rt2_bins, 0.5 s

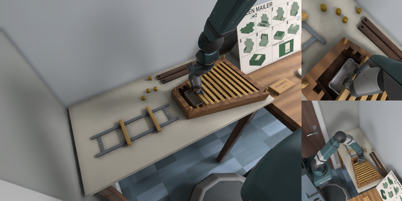R 462 -4 49, -55 7 -83, 83 -9 -56, 0, tips 31 60 108, 20 42 64, 5 40 112. Base. Camera 142 357 594, 58 -25 -78, -49 -87 -9

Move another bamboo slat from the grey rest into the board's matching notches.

0 128 128 128 128 128 128 255 136 132 127 129 128 128 128 132 128 128 128 128
